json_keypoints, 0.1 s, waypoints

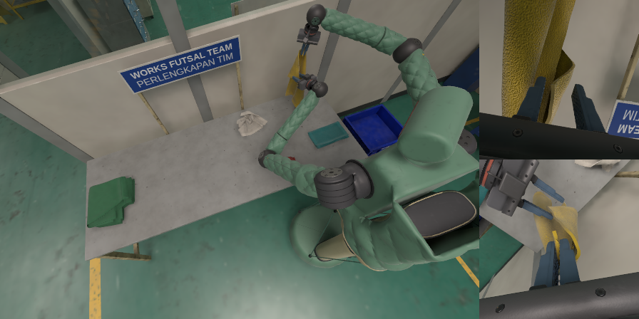R 868 -35 1356, 13 6 -99, 53 84 12, 4. L 860 -18 1196, 96 17 -24, -18 98 0, 36. Base. Camera -75 601 2160, 46 -7 -88, -33 -94 -9
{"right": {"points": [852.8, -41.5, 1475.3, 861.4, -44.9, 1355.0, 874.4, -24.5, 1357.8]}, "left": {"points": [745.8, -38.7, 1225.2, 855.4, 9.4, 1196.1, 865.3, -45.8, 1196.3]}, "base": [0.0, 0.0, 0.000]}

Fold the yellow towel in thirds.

{"right": {"points": [853.1, -41.5, 1475.1, 863.0, -43.1, 1355.1, 873.6, -26.3, 1357.5]}, "left": {"points": [745.3, -39.1, 1225.8, 858.1, -8.8, 1196.3, 861.6, -28.6, 1196.3]}, "base": [-0.2, -0.1, -0.001]}
